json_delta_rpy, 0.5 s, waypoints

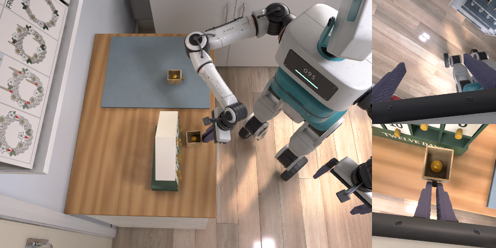R 485 -134 923, 29 -24 -93, -61 -79 1, 11. L 377 315 1184, 0 0 -100, 0 -100 0, 128. Base. Camera 801 175 2126, -23 -31 -92, -76 65 -3

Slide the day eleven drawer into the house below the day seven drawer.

{"right": {"position": {"x": 40.6, "y": 14.8, "z": -4.5}, "rotation": {"roll": 0.3, "pitch": -0.4, "yaw": 0.6}, "grip": 0.00}, "left": {"position": {"x": -0.2, "y": -0.1, "z": 0.1}, "rotation": {"roll": -0.1, "pitch": 0.0, "yaw": 0.0}}}
